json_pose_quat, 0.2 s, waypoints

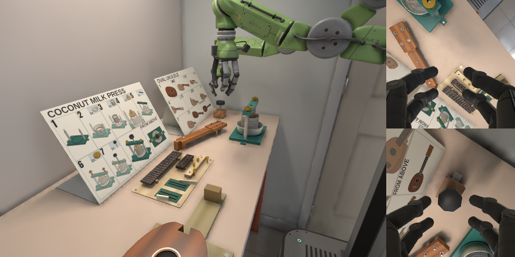R 661 -254 141, 1 0 -100, -87 -49 0, 54, tips 19 -35 146, 18 35 146, -18 35 146, -18 -35 146. L 535 133 270, 0 0 -100, -68 74 0, 36, tips 19 26 147, 18 -26 147, -18 -26 146, -18 26 146. Base. Camera 319 880 440, 38 -84 -40, -91 -41 -1
{"right": {"position": [0.661, -0.254, 0.141], "rotation": [0.001, -0.864, 0.504, -0.003], "gripper": 0.054, "thumb": [0.019, -0.035, 0.146], "index": [0.018, 0.035, 0.146], "middle": [-0.018, 0.035, 0.146], "ring": [-0.018, -0.035, 0.146]}, "left": {"position": [0.535, 0.133, 0.270], "rotation": [0.001, 0.363, -0.932, -0.001], "gripper": 0.036, "thumb": [0.019, 0.026, 0.147], "index": [0.018, -0.026, 0.147], "middle": [-0.018, -0.026, 0.146], "ring": [-0.018, 0.026, 0.146]}, "base": [0.000, 0.000, 0.000]}

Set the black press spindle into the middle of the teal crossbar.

{"right": {"position": [0.662, -0.253, 0.133], "gripper": 0.055}, "left": {"middle": [-0.018, -0.027, 0.146], "ring": [-0.018, 0.027, 0.146]}}
